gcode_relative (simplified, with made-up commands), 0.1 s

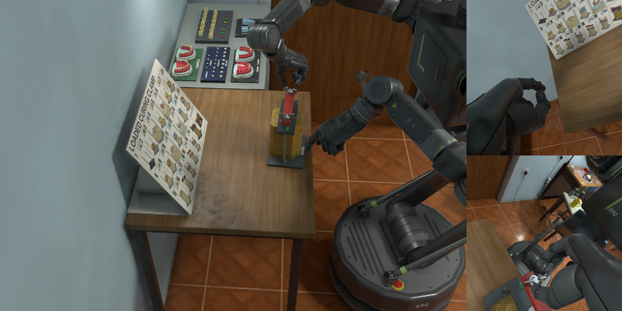R 462 -115 237, 0 0 -100, -96 -27 0, 25, tips 15 27 124, 24 67 126, 6 66 125, -10 40 66, -21 39 60. L 430 223 253, 0 0 -100, -100 0 0, 0, tips 33 -78 94, 29 -110 121, 6 -41 64, -10 -38 58, -22 -38 54. Base. Camera 804 1169 1219, -9 -71 -70, -99 15 -3

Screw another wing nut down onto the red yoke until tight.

T1 G91 G1 X-0.2 Y-0.2 Z-5.5 A0.1 B0.0 C-0.4 S24.5
